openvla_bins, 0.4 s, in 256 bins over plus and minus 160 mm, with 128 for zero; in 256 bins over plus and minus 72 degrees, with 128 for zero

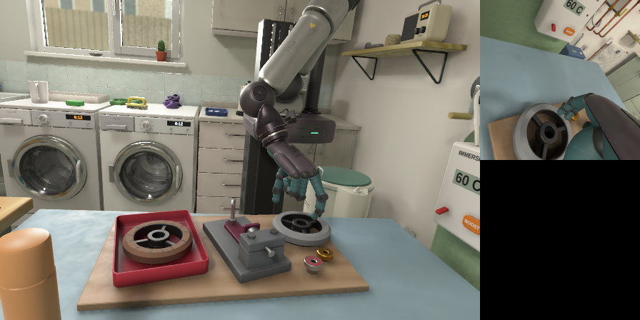R 118 94 640, -7 96 27, 76 23 -61, 83, tips 15 -2 124, 23 96 126, 6 96 125, -10 40 66, -22 39 60. Camera 330, 7 -96 -28

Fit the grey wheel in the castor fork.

126 134 130 128 126 128 221 128 128 128 128 128 128 128 128 128 128 128 128 128 128 128
